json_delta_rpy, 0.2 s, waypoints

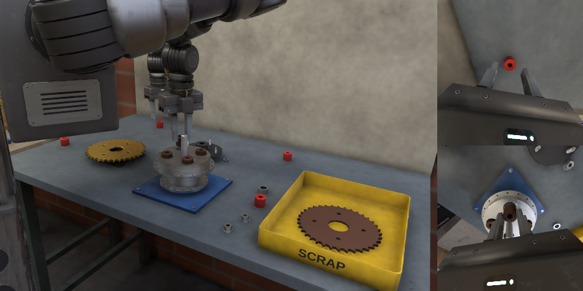R 350 45 139, 0 0 -100, 100 3 0, 27. L 462 527 55, 0 0 -100, -96 -28 0, 49. Base. Camera -16 -802 471, 46 81 -36, 87 -49 3

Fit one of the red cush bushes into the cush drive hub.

{"right": {"position": {"x": 3.3, "y": -10.0, "z": 51.9}, "rotation": {"roll": 0.0, "pitch": 0.1, "yaw": 0.1}, "grip": 0.00}, "left": {"position": {"x": 0.2, "y": 1.3, "z": -20.3}, "rotation": {"roll": 0.0, "pitch": -0.1, "yaw": 0.0}}}
